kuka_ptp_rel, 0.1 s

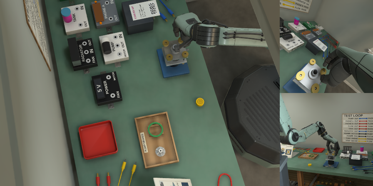R joints 31 15 85 -35 -89 72, 479 -373 150, 0 0 -100, -27 -96 0, 30, tips 19 31 149, 30 81 150, 8 81 150, -13 48 80. Torso joints 825. Base. Camera 1051 163 1591, -20 -29 -94, -83 56 1

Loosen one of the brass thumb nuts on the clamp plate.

PTP_REL {A1 -0.06, A2 -0.02, A3 -0.61, A4 -0.03, A5 0.49, A6 0.43}
